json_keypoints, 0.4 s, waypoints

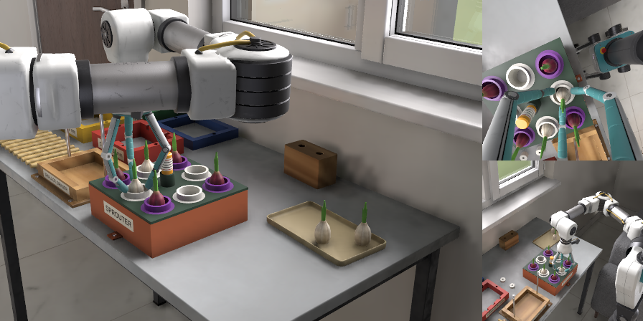R 418 -14 100, 0 0 -100, -62 78 0, 38, tips 0 -25 199, 22 13 200, -22 12 199. Base. Camera -128 -1004 605, 59 72 -38, 78 -63 0
{"arm": {"points": [418.0, -14.2, 220.5, 436.1, -36.8, 100.5, 399.9, 8.5, 100.5], "thumb": [0.0, -24.9, 198.9], "index": [22.2, 13.1, 199.9], "middle": [-22.3, 12.5, 199.4]}, "base": [0.0, 0.0, 0.000]}

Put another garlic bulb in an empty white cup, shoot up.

{"arm": {"points": [425.7, -22.2, 286.7, 444.1, -45.3, 166.7, 407.4, 1.1, 166.7], "thumb": [0.0, -25.6, 199.8], "index": [22.3, 12.8, 199.8], "middle": [-22.5, 12.7, 199.4]}, "base": [0.1, 0.1, 0.000]}
